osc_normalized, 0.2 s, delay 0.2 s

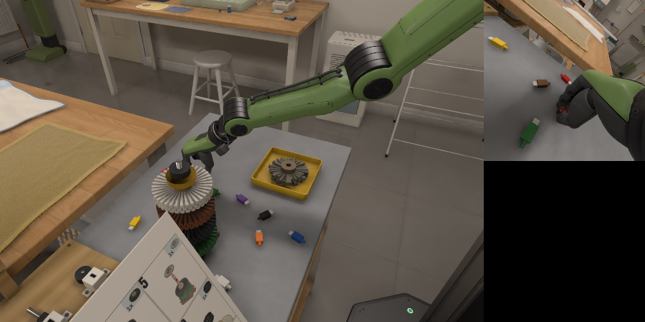R 586 -416 16, 3 -1 -100, 83 -56 3, 12, tips 14 31 124, 25 56 126, 6 60 125, -10 40 63. Camera 604 251 594, -15 -76 -63, -98 21 -1

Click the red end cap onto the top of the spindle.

[0.002, 0.002, 0.188, -0.003, -0.001, -0.055, 1.00, 0.001, 0.008, -0.004, 0.000, 0.000, 0.000, 0.000, 0.000, 0.000, 0.000, 0.000, -0.009]
